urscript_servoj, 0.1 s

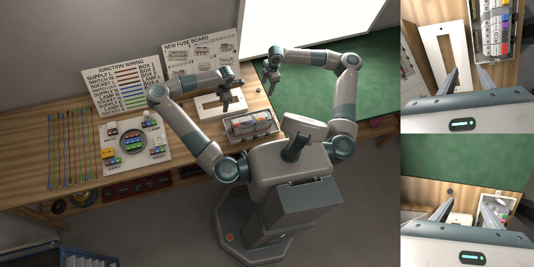R joints 97 31 -90 105 -83 93 -20, 578 -123 135, -1 -1 -100, -100 -7 1, 80. L joints 105 36 -102 118 -81 81 -6, 523 137 118, 1 -1 -100, -100 -7 -1, 57. Torso joints 617. Base. Camera -301 381 1408, 46 -6 -88, -18 -98 -3
servoj([1.6928, 0.5460, -1.5652, 1.8320, -1.4518, 1.6216, -0.3494]) # right
rq_move(95) # right
servoj([1.8335, 0.6206, -1.7761, 2.0530, -1.4155, 1.4201, -0.1041]) # left
rq_move(142) # left
set_torso([0.617])
set_base([0.000, 0.000, 0.0000])

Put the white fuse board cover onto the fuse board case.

servoj([1.6375, 0.3706, -1.5867, 1.6920, -1.5131, 1.5749, -0.3175]) # right
servoj([1.8294, 0.7744, -1.7871, 1.9899, -1.4287, 1.4607, -0.3149]) # left
set_base([0.000, 0.000, 0.0004])
